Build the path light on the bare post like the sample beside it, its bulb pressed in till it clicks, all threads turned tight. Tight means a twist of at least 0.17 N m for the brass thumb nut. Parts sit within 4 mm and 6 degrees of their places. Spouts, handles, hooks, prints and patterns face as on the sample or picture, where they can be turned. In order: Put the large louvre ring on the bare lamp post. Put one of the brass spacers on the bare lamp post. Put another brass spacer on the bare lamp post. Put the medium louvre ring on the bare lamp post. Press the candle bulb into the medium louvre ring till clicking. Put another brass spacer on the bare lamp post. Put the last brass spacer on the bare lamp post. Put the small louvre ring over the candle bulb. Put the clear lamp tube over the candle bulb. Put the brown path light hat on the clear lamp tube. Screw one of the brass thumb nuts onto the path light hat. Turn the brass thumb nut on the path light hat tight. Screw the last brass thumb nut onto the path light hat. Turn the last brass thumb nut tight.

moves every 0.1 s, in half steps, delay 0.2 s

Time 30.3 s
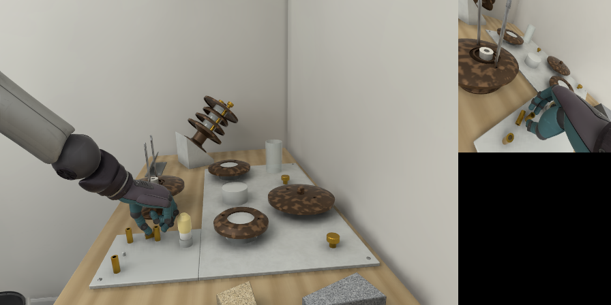C517 R453583395499599515587493549014t515531624i524562625m506560625r490540566l479539559e390466331

Rt500504500i500495500m500495500
Rt500504500i500495500m500495500
Rt500499500i500495500m500497500
Rt500502499i500499499m500499499
Rt501507498i499498499m500497498r500501499l500500499
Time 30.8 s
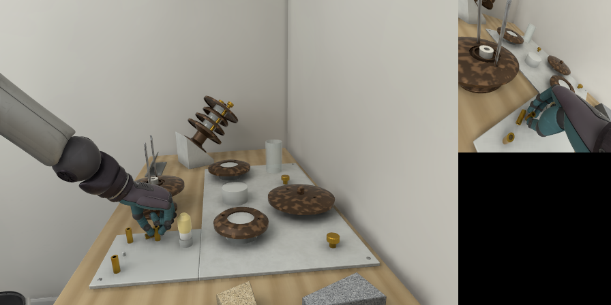C517 R453583395499599515587493549005t515534625i524556626m506554626r490540566l479539559e390466331

Rt501513496i499497498m500496497r500500497l500500497
Rt501513496i499495498m500495497l501500497
Rr500500497
R498496498m499494498r500500497l501501497
R498484498r500500497
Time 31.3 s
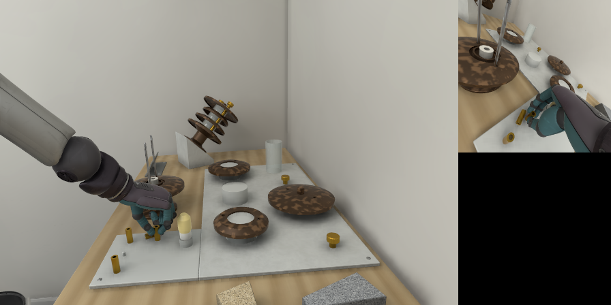C517 R453583395499599515587493549003t515536624i524556625m507554625r490540563l479539557e391466331

R498468500r500500497
R498448502r500500497l500500498
R497434506
R490414519500498500500
R486398534r500501498l500501498
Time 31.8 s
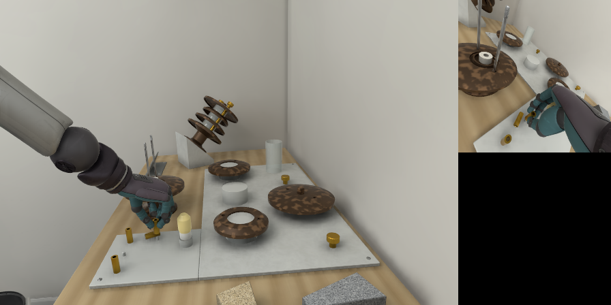C517 R453576395499599515587493549003t515536624i524555625m506553625r490540559l479540553e387461333

R481384548498496498500
R480380556
R478378561498496498500r499501499l500501499
R479378563
R475380565498496500500
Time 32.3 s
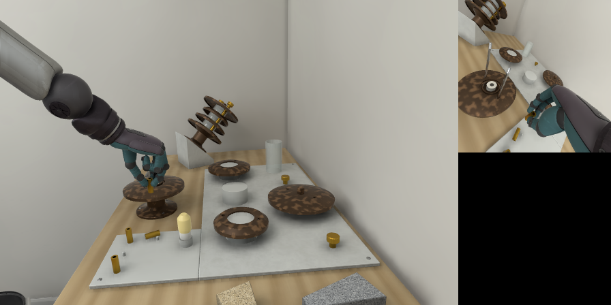C517 R450552405500599514586493551003t515536624i524555625m506553625r490541557l478541551e374443346

R473386571498494498500m500495497r500502499
R472412577
R472442577500496498500
R478482561
R486508536500498500500
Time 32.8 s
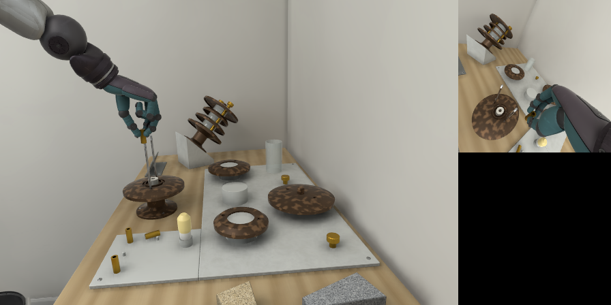C517 R445531421500599512584493554003t515536624i524555625m506554625r490543556l478542550e360431361

R491518513
hold
hold
hold
hold
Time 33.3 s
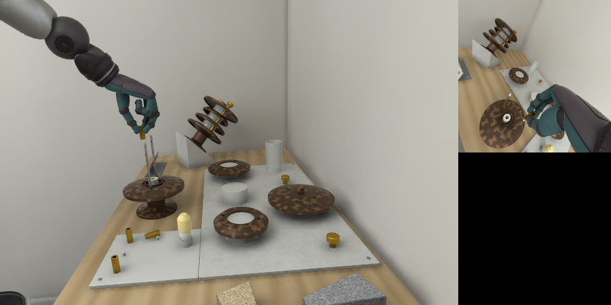C517 R443533425500599512583493555003t515536624i524555625m506554625r490543556l478542550e361431364

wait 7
R498502498500500496500
R500508498499498494500
R500512498
R498514498
R498514498
R496514498
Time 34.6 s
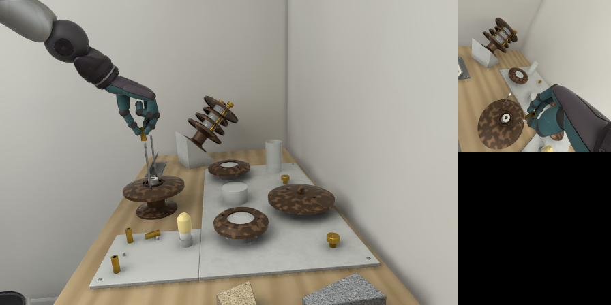C517 R444534425502599512583491555003t515536624i524555625m506554625r490543556l478542550e363432363

hold
hold
Ri498494498
hold
R498498498
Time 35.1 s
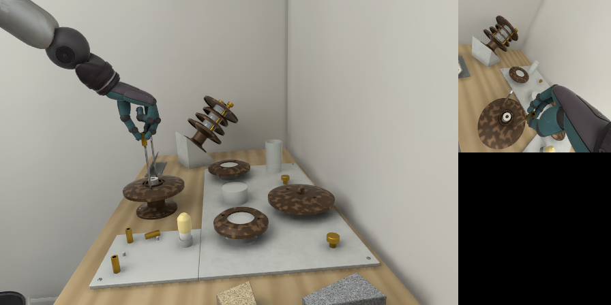C517 R444537425502599512583491555003t515536624i524555625m506554625r490543556l478542550e364432363

R498502498
R498512498
R498526498502500502500
R498540496509500507500
R499550494518498514500
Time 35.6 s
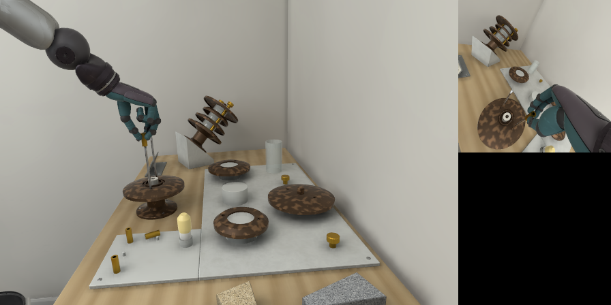C517 R444538425502599512583491555003t515536624i524556625m506553625r490543556l478542550e366433363

R501560492524498520500
R501564492528496521500
R501568494526498519500
R500568496522498516500
R498570496t500510497m500495498
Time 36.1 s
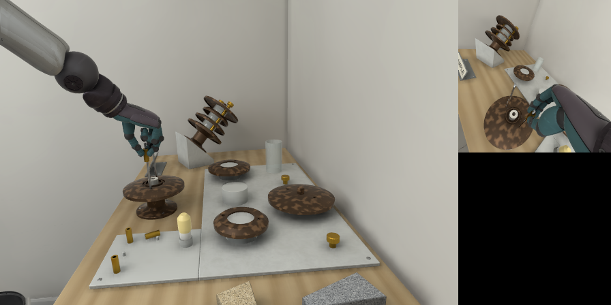C517 R444550425491596526583493556003t515537624i524556625m506554625r490543556l478542550e380447346

R496568498
R496556498502500502500
R496542498
R496522498
hold
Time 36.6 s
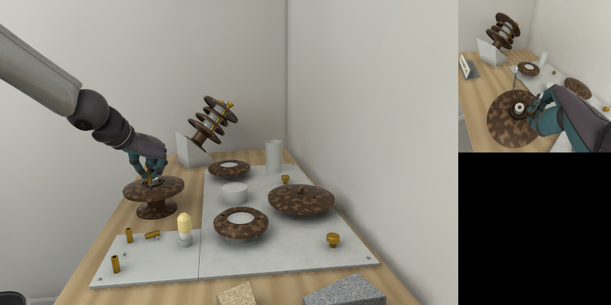C517 R444563425485593533583493555004t515536624i524556626m506554625r490543556l478542550e390460339

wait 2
R496498498t500505499i499496499m500497499
R496496498t500499500i500499500m500499500
Rt500498500i500502500m500502500
Rt500496500i500504500m500504500
Rt500496500i500504500m500505500
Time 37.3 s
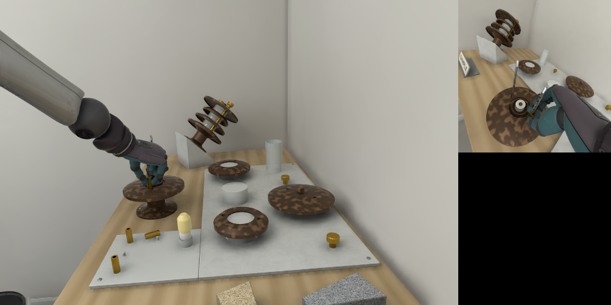C517 R444565425485593533583494555005t516536624i524557626m506555626r490543556l478542550e390460339

Rt500498500i500503500
Rt500499500i500502500m500504500r500498502l500499502
Rr500499504l500499503
Rr500497505l501498506
R498490500i499500499r500499506l500500504
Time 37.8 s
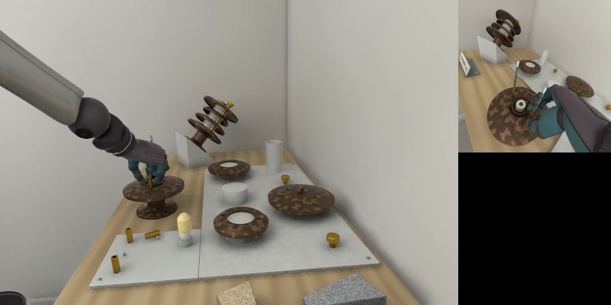C517 R444565425485593533583494555014t515532624i524562626m506561626r490542557l478541551e390460339

R498478500l500500502
R498456500r500500504l500500502
R498434498r500500502
R498412498r500500502
R498394498l500500502
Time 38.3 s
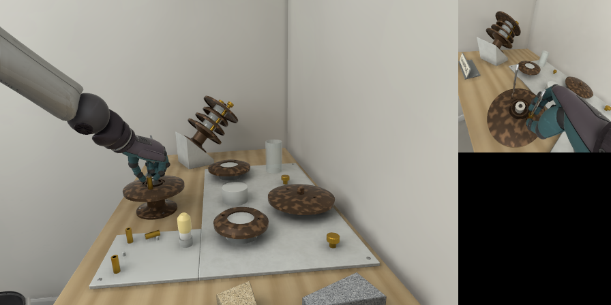C517 R444561425485593533583494555015t515532624i523562625m506562626r490540564l478540557e387456340

R498390500r500500501
R498396498
R496414500l501499501
R496436498
R496460500
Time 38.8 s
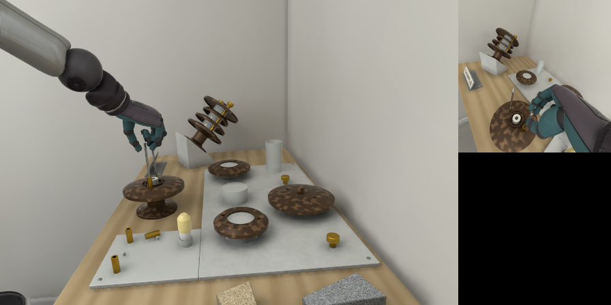C517 R444539425485593533583493555015t515532624i523562625m506562626r490540566l478540559e374443344

R498480498
hold
hold
hold
Rt499498500i500502501m500499499
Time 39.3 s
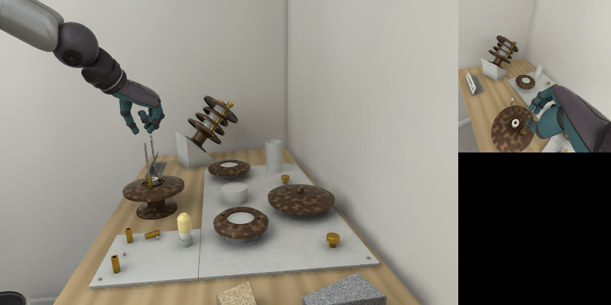C517 R444533425485593533583494555015t515532624i523562625m506562626r490540566l479539560e371441344

Rt499489502i499513503m499493494
Rt499474503i497528503m499482476
Rt500464500i496536499m500483461
Rt501467496i494529495m501489462
Ri494516496m501499474
hold
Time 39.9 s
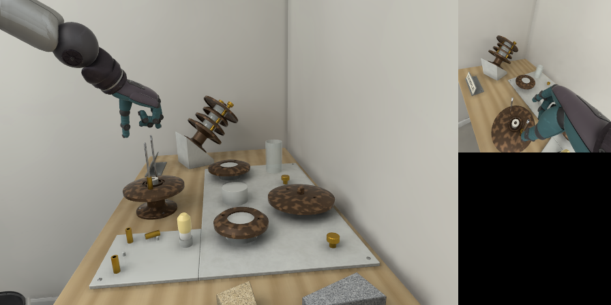C517 R444533425485593533583494555058t515497626i519599626m506543587r490540566l479539560e371441344

Rt500497499
Rm500500498
Ri500501500
hold
hold
hold
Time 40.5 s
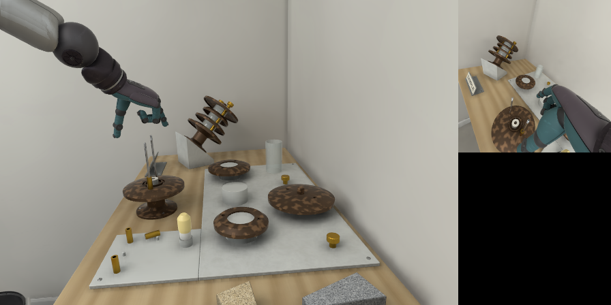C517 R444533425485593533583494555071t515488623i515606624m506543574r490540566l479539560e371441344

R499498494498496498500t500515501i500488502
R501498488493492495500t500517499
R504498477487486491500t500515497i500487501
R505498469483480488500t500511490i500489492
R506498463480474484500t501511485i500489488e494496503
R506500459478470480500t501510487i501489483e494498499
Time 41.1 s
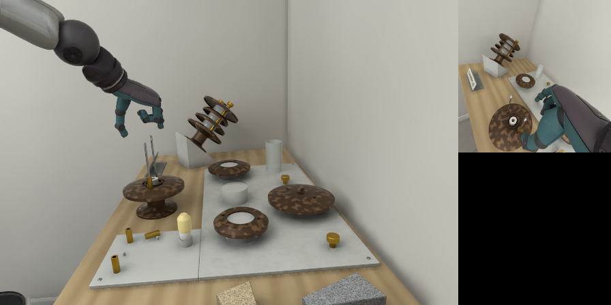C517 R445533422487596526579494561043t515507620i515588624m506543574r490540566l479539560e370441344

R506508461476470478500t501512492i501490489e498500496
R502516466476468478500t501511497i501490494e503504492
R503524470477468476500t500506499i501491499
R501530474479468476500t500501499
R499534476481468474500
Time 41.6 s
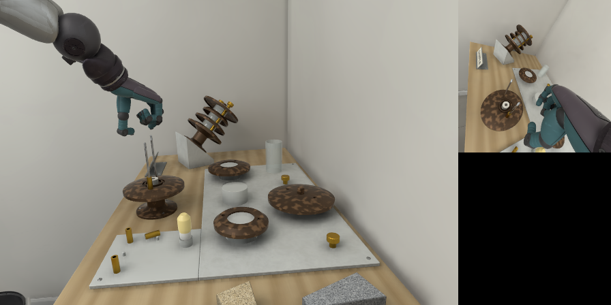C517 R447535414498600508562495579018t517524607i517571608m506543574r490540566l479539560e370441343

R500538478481468472500
R498540480483468472500t500503500
R498544480485470471500
R498546480487470471500t500499500i500498499
R498548480487468469500t501501499i501496498m500500498r500500498l500500498
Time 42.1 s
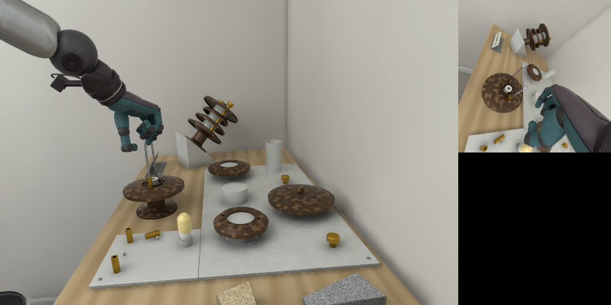C517 R448544409518598496540496591015t517525606i517568608m506543574r490540566l479539560e372445339

R496548482489468469500t501500500i500499500m500501500r499500500l500500499
R496550482491468469500t500503499i500498499m500500499r500500499l500500499
R496550480493468469500t500501501i500502501m500500501r500500501l500500501
R496552480495468468500
R498552480494468466500m500500501
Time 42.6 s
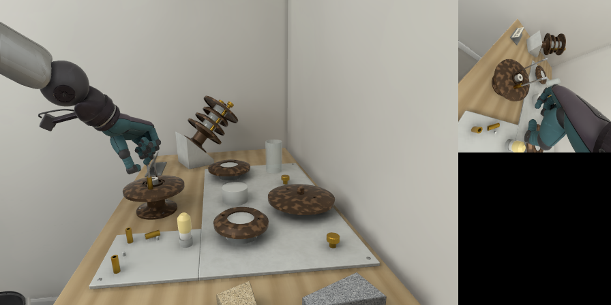C517 R449555405541591495517498599013t517527606i517566607m506544573r490540565l479539559e376453330

R498552482497468468500
R498552480499468468500
R498552480501470468500
R498554478503470468500
R498556480503470468500
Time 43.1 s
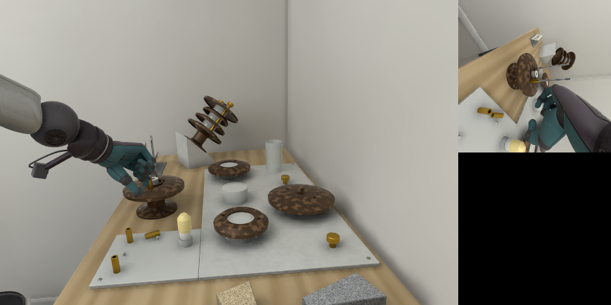C517 R450566401562579505493499600014t517527607i518568608m506544574r490540566l479539559e378472314

R498562482503472472500
R499566486504478477500
R499560492502486486500
R498548496
R498528500
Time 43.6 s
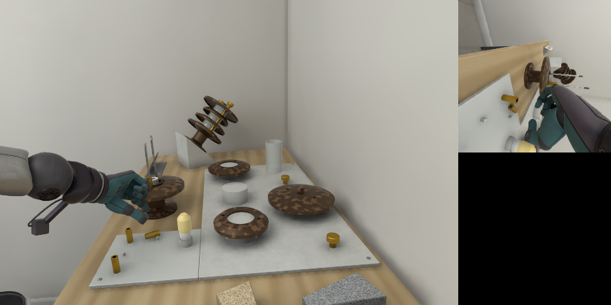C517 R450578398573565520474500597014t517527607i518568608m506544574r490540566l479539559e372505298

R498514500
hold
hold
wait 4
R500498502
hold
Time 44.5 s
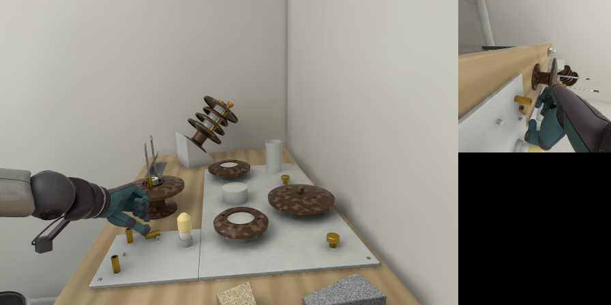C517 R450582398574564520473500596014t517527607i518568608m506544574r490540566l479539559e372510298

hold
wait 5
R498512502
R498524502
R498534502
R498534502
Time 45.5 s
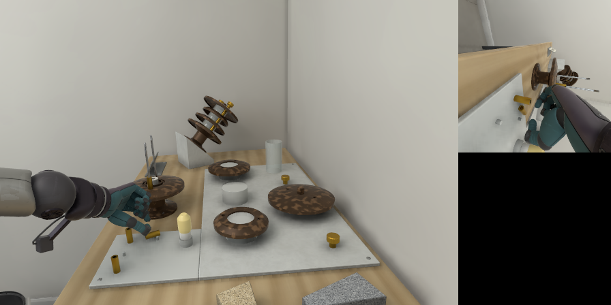C517 R450583398574564520473500596014t517527607i518568608m506544574r490540566l479539559e373511298

R498530502
R498526502
R498518500
hold
hold
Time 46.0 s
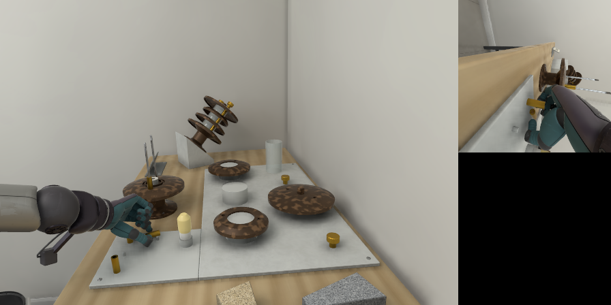C517 R451590399574564520473500596013t517527606i518568608m506544574r490540566l479539559e373516299

hold
Rt501505500i500495500
hold
hold
Ri501495500
hold
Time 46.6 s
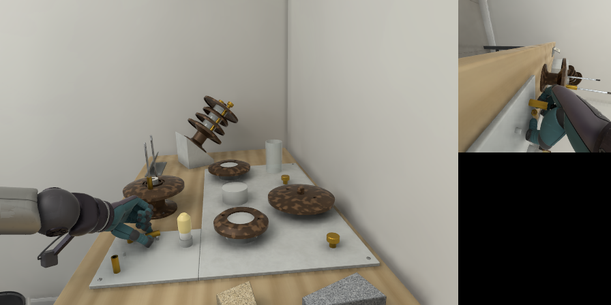C517 R451590399574564521473500596009t517531606i517566608m506543574r490540566l479539559e373517299

Rt501497500i501495500
Rt501496500i501495500
hold
Ri500495500
Rt500501500i500499499
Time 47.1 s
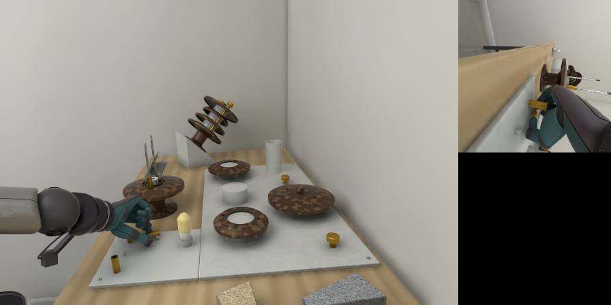C517 R450590399574564521473500596009t517529606i518563608m506543574r490540566l479539559e373517299

Rt501503499i501497498m500500498r500500498l500500499
Rt501504499i501496498m500500497r500500497l501500497
Rm500500497
Rm500500497r500500497l501501497
Rt501502500m500500497r500500497l501500498
Ri500498500m500500497l500500498
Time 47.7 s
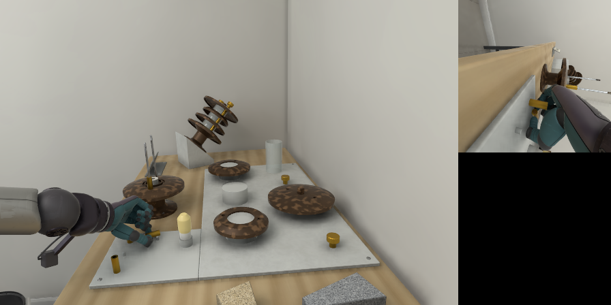C517 R451590399574564520474500596004t517532605i518560606m506543571r490540563l479539557e373517299

Ri500497500m500500497r500500497l500500498
Rt500501500m500500497r500501498
R498500498r500501498l500501498
R498492498t500502500i500497500m500501498
R498482498r500501499l500501499
